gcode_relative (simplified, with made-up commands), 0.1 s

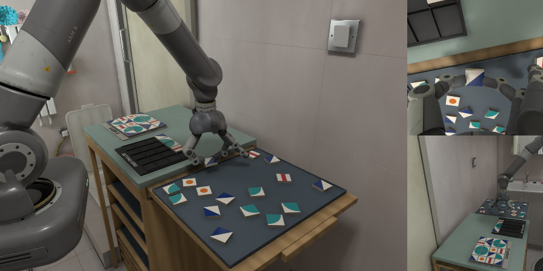R 515 263 874, 4 1 -100, 99 11 4, 32, tips 0 -30 158, 30 114 165, 0 25 160, -30 115 165. Base. Camera 285 -550 1341, 23 88 -41, 96 -27 -3

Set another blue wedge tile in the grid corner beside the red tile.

G91 G1 X-8.5 Y15.9 Z7.3 A-0.4 B-0.4 C2.2 S16.9
